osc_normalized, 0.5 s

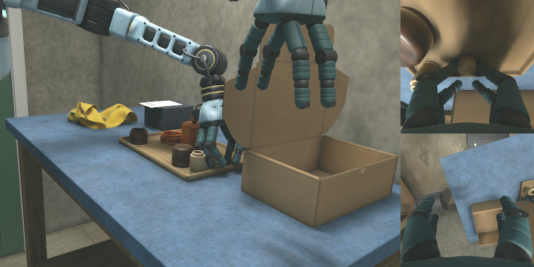R 439 -210 233, 0 0 -100, 0 100 0, 112, tips 19 -66 131, 19 66 131, -19 66 131, -19 -66 131. L 533 86 27, 6 -34 -94, 98 18 0, 27, tips 19 21 131, 19 -23 131, -19 -17 130, -19 17 130. Base. Camera 145 -595 294, 42 87 -26, 91 -42 5

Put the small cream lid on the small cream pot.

[0.002, 0.000, -0.001, 0.000, 0.000, 0.000, -1.00, 0.000, 0.000, 0.000, 0.000, 0.000, 0.000, 0.000, 0.000, 0.000, 0.000, 0.000, 0.000, -0.008, -0.003, 0.122, 0.000, 0.000, 0.000, 0.83, 0.000, -0.112, -0.064, 0.000, 0.158, -0.130, 0.000, 0.144, -0.100, 0.000, -0.144, -0.100, 0.000, 0.000, 0.000]
